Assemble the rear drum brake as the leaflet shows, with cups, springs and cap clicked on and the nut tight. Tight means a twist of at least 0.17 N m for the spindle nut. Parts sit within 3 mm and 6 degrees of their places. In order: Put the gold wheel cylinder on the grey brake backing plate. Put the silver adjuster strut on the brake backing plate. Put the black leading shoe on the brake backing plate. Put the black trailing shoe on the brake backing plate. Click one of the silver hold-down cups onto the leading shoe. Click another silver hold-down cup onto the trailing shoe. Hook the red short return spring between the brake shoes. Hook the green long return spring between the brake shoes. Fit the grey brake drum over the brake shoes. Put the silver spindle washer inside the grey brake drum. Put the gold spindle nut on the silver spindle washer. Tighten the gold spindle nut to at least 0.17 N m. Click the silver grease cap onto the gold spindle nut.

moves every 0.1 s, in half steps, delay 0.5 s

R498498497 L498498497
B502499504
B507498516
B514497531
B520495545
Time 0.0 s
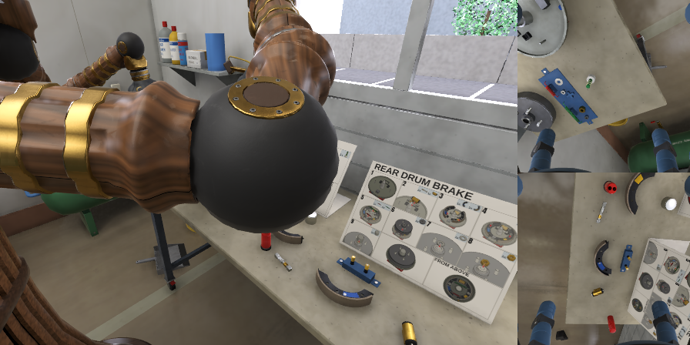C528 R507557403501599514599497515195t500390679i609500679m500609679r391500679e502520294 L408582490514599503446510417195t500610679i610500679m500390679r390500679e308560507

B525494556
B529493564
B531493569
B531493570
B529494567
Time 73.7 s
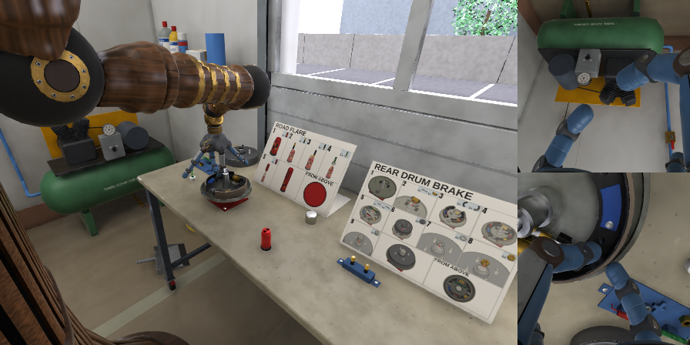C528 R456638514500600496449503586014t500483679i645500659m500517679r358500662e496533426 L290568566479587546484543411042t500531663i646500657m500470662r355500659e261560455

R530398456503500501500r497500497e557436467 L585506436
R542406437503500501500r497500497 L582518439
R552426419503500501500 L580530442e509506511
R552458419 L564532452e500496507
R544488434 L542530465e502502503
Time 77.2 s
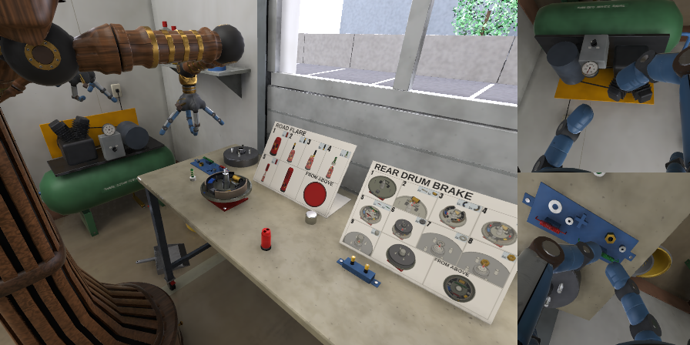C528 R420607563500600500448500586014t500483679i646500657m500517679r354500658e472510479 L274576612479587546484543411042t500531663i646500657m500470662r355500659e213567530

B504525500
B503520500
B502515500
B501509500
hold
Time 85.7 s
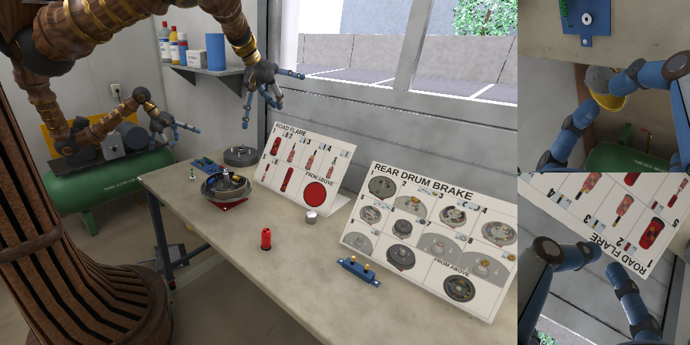C528 R517562503546586523449504586014t500483679i646500657m500517679r354500658e469478386 L392632581538590520499522403022t500521663i646500657m500479663r354500658e278620541

L504504465492500498500e514504473
L506502464492500498500e516504472
L507500465492500498500e518504472
L509498464492500498500e518504472
L510498463492500498500e519504474
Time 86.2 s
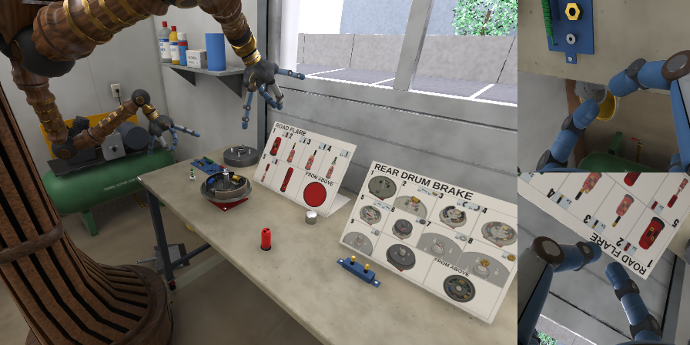C528 R517562503546586523449504586014t500483679i646500657m500517679r354500658e469478386 L393635572538591514499516401022t500521663i646500657m500479663r354500658e279621535

L512494462491500496500e521504473
L513492464491500496500e522504475
L514490466491500496500e523502477
L516486465492500495500e524502478
L517484466492500495500e525502480
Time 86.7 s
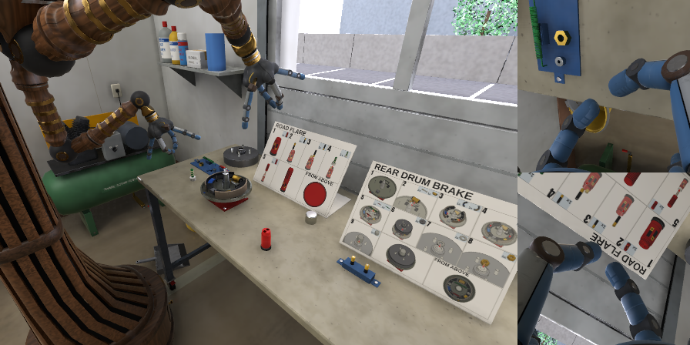C528 R517562503546586523449504586014t500483679i646500657m500517679r354500658e469478386 L396635562540591507499509400022t500521663i646500657m500479663r354500658e281622529

L519482465492500495500e528502481
L520478467492500495500e529500482
L522478470494500494500e528498485
L523474472494500494500e529498487
L521472473494500494500e529500490
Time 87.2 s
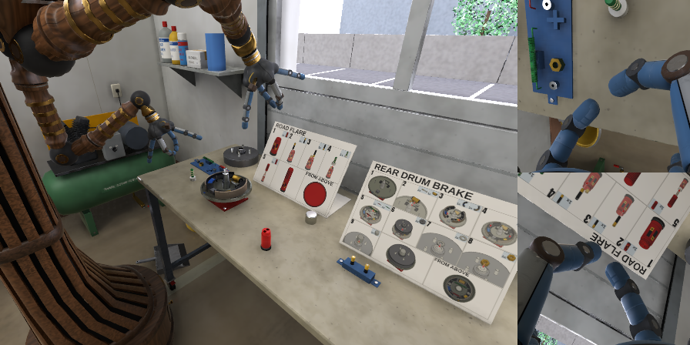C528 R517562503546586523449504586014t500483679i646500657m500517679r354500658e469478386 L400633552543590500499501400022t500521663i646500657m500479663r354500658e286623523

L522470475496502493500
L522470478496502493500
L523468479496500493500
L522466482496500493500
L521466485496500493500e530496503
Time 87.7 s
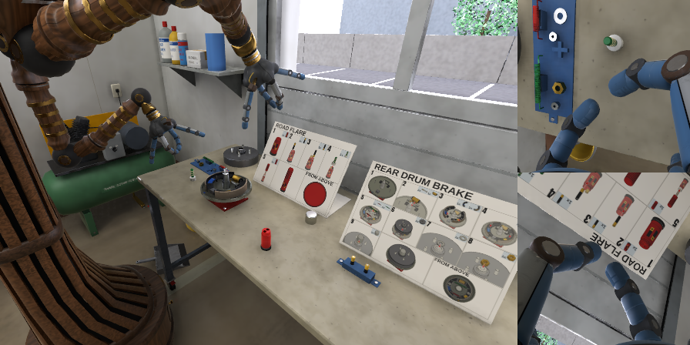C528 R517562503546586523449504586014t500483679i646500657m500517679r354500658e469478387 L407627543547588495500494400022t500521663i646500657m500479663r354500658e292623520

L521466485499500494500e530496507
L524458485498500492500e534494510
L527452486499502491500e538494512
L524456490500502493500e534494514
L516464492500502493500e528494516
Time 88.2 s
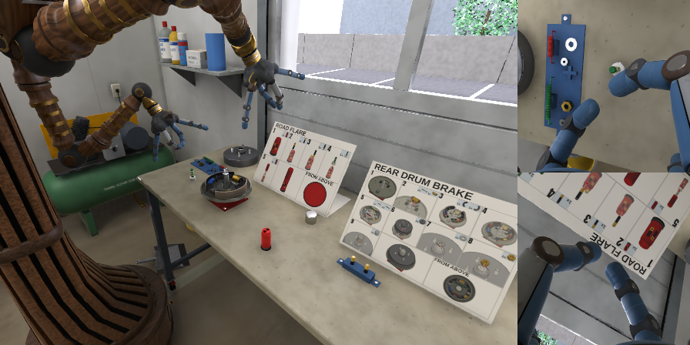C528 R517562503546586523449504586014t500483679i646500657m500517679r354500658e469478387 L414618537552585491498491400022t500521663i646500657m500479663r354500658e299623518

L514466496e524494516
L512468497501500495500e523494519
L511468498501500495500e521494520
L509470499502500496500e521494523
L508472502504502495500e519494524
